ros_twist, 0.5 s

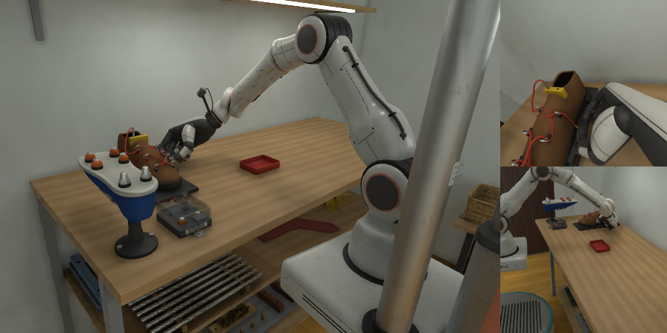R 718 217 40, -29 68 -67, 96 22 -19, 4, tips 24 49 155, 25 85 156, 9 62 105, -14 57 94, -30 55 85. Base. Camera -253 597 445, 75 -55 -37, -58 -82 4

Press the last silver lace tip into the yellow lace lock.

twist: {linear: {x: -0.006, y: 0.018, z: -0.010}, angular: {x: -0.04, y: 0.05, z: -0.03}}
gripper: {position: 0.004}
thumb: {thumb_x: 0.000, thumb_y: 0.000, thumb_z: 0.000}
index: {index_x: 0.000, index_y: 0.000, index_z: 0.000}
middle: {middle_x: 0.000, middle_y: 0.000, middle_z: 0.000}
ring: {ring_x: 0.000, ring_y: 0.000, ring_z: 0.000}
little: {little_x: 0.000, little_y: 0.000, little_z: 0.000}
cmd_vel: {linear: {x: 0.000, y: 0.000}, angular: {z: 0.000}}
